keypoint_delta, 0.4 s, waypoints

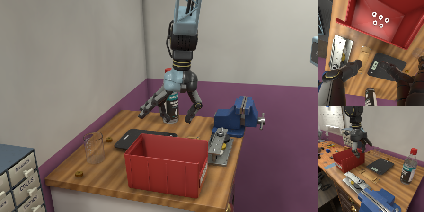R 43 475 1105, -9 100 3, -100 -9 1, 49, tips 0 -37 176, 30 124 157, 0 35 178, -30 124 158. Camera 643, -2 36 93, 100 5 0

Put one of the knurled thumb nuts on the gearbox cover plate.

R358483465507498518503502477t500499500i500500500m500500500r500501499
